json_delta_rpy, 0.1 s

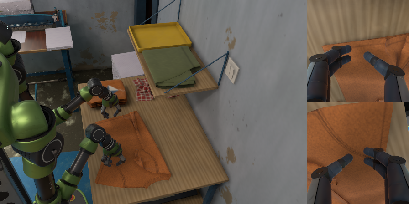R 367 -142 890, 1 0 -100, -78 63 -1, 21, tips 0 -19 144, 12 20 145, -12 19 146. L 496 160 890, 0 0 -100, 93 -37 0, 24, tips 0 20 145, 12 -21 146, -12 -21 146. Base. Camera 78 -849 2057, 41 59 -70, 85 -52 6

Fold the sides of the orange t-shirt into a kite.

{"right": {"position": {"x": -6.0, "y": 0.2, "z": -0.5}, "rotation": {"roll": -0.4, "pitch": 0.2, "yaw": -0.5}, "grip": 0.15, "thumb": {"thumb_x": 0.0, "thumb_y": 2.9, "thumb_z": -1.4}, "index": {"index_x": 0.0, "index_y": -1.5, "index_z": -0.6}, "middle": {"middle_x": 0.0, "middle_y": -1.4, "middle_z": -0.6}}, "left": {"position": {"x": -7.4, "y": 1.3, "z": -0.9}, "grip": 0.15, "thumb": {"thumb_x": 0.0, "thumb_y": -1.9, "thumb_z": -1.3}, "index": {"index_x": 0.0, "index_y": 0.4, "index_z": -1.7}, "middle": {"middle_x": 0.0, "middle_y": 0.4, "middle_z": -1.7}}}
